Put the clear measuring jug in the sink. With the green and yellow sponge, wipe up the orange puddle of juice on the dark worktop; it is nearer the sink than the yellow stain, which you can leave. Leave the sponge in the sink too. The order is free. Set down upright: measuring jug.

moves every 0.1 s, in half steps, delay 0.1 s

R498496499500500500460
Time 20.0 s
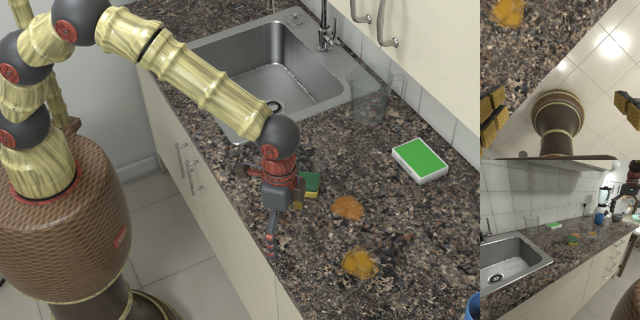C545 R496776470500600500467500406132e409660507

R501498509501500498460
R507498523499498496460
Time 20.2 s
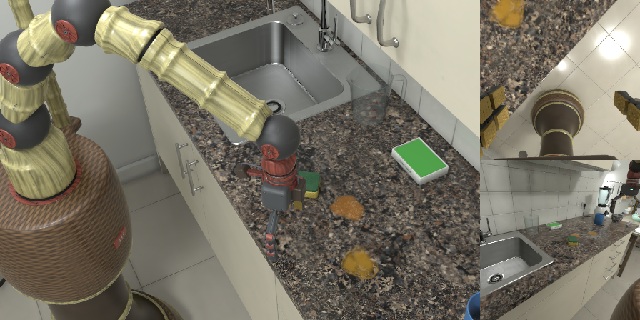C545 R496776470500600500467500406132e409660507

R514500547500494494500
R526498569499492489500
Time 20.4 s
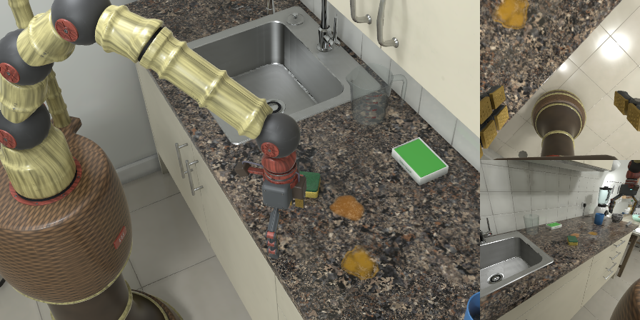C545 R497777471501600500467501406132e409660508

R534502589501492485460
R540502602501490484460
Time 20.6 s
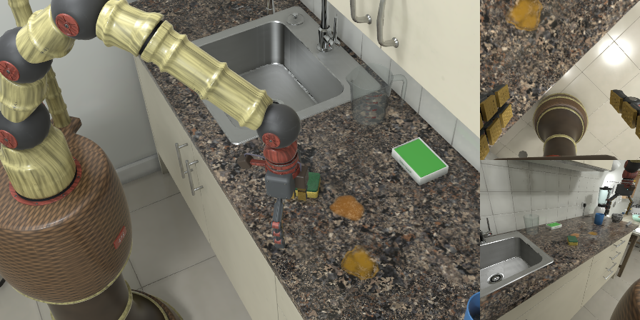C545 R500777480505600500470501404121e409659511

R543502607501488484460
R544502609499488483460
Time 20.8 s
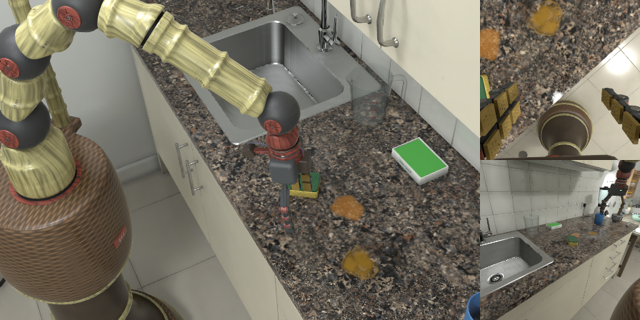C545 R503777488509600500473503404108e408658515

R545502607500488481460
R543502607502488482463
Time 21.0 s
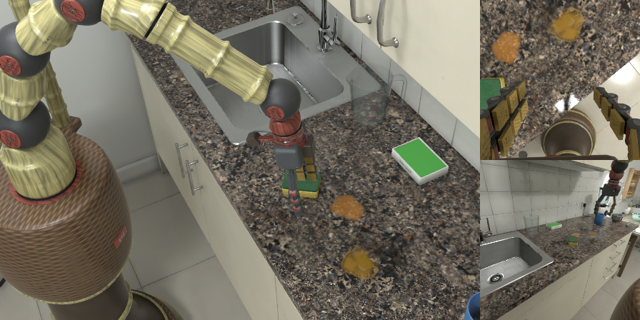C545 R509778502516599500478504403085e409658520

R541504606502488482500
R542502609502488482500
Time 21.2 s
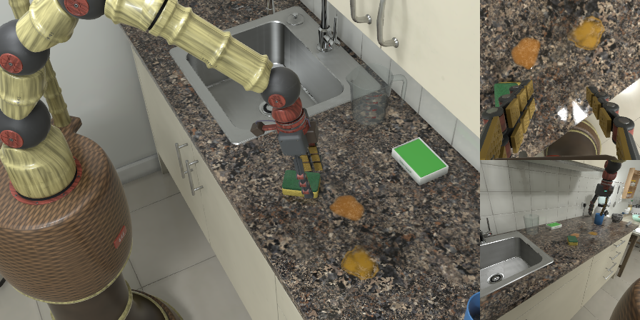C545 R514779512522598501482505402066e409657524

R544500609502488482500
R544502609502488482500
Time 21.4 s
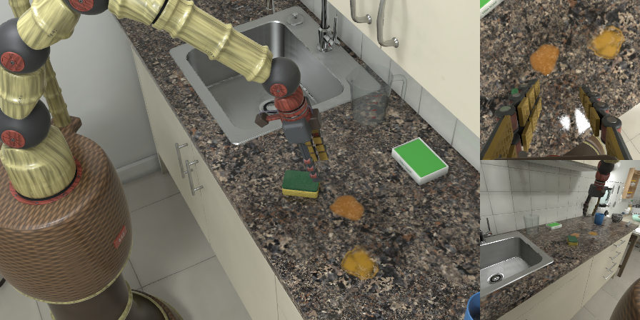C545 R517779520526597502485506401053e409658528

R545502607502488482500
R542502609502488482500
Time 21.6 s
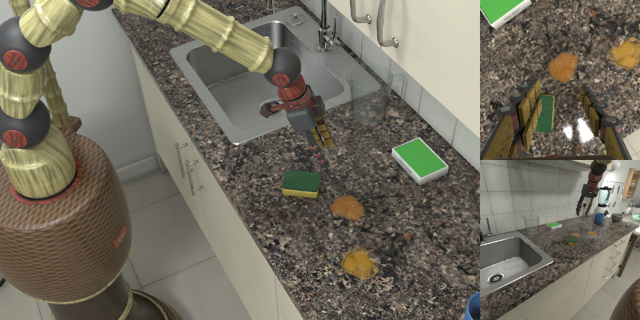C545 R523780534533594503491507401052e410658532

R543500607502488482500
R542502609502488482500
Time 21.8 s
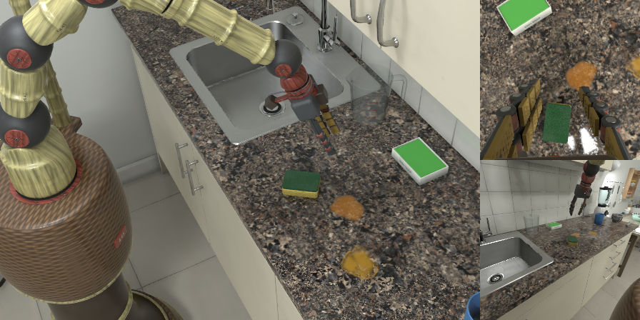C545 R526780542537593504494507400052e412659537

R545502607500488481500
R544502609500488481500
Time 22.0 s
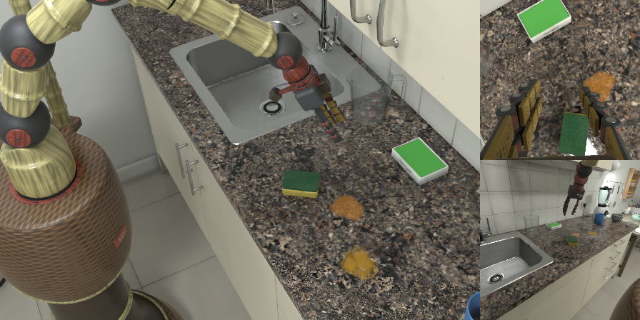C545 R532781556543590507499508400052e413661541

R542502609502488482500
R542502609502488482500
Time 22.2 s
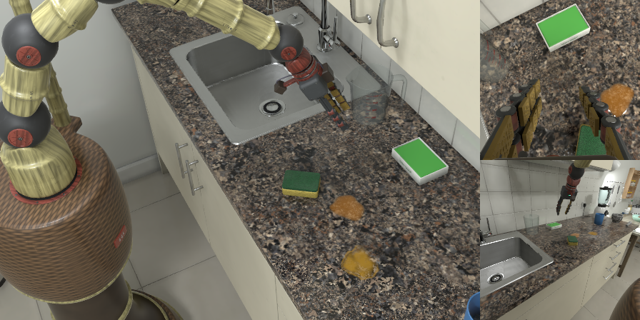C545 R535781564547588507503507400052e415663545

R543500607502488482500
R542502609499488483500
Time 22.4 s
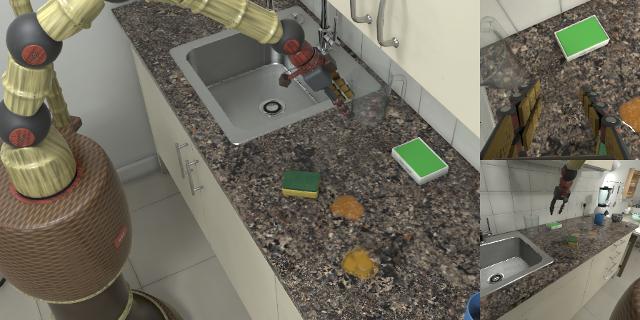C545 R540782575552585510507507400052e417666550

R540502602501488484500
R536502590501490485500
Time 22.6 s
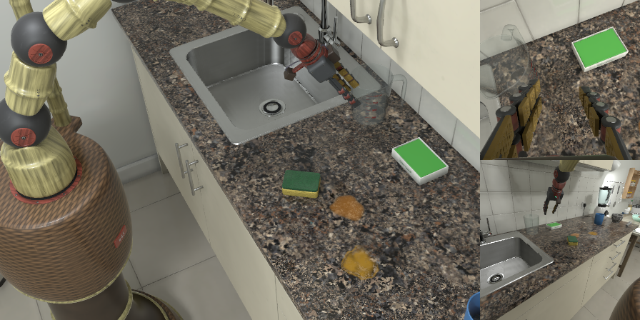C545 R545783589557581512512506401052e420669554

R526500568502492488500
R517496545501494490500
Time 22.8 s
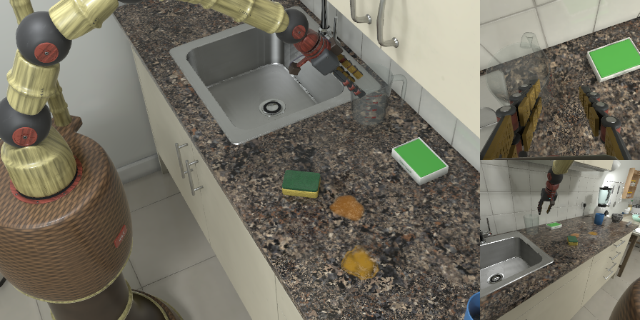C545 R549783598560579514516505401052e422672558

R507496523
R502494507
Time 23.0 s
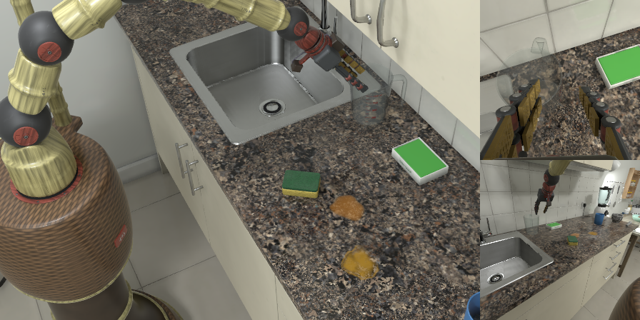C545 R551783601562577515517505402052e423674561

hold
R498496499
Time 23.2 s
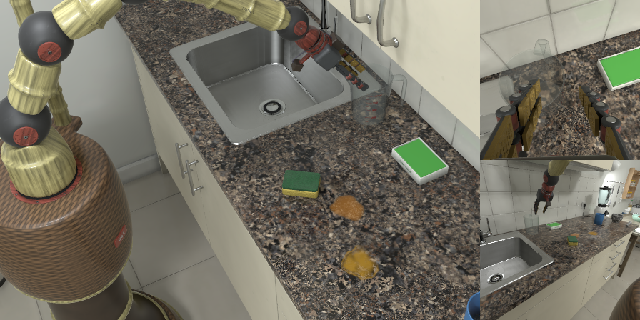C545 R551783602562577515518505402052e423675561

hold
R500500500
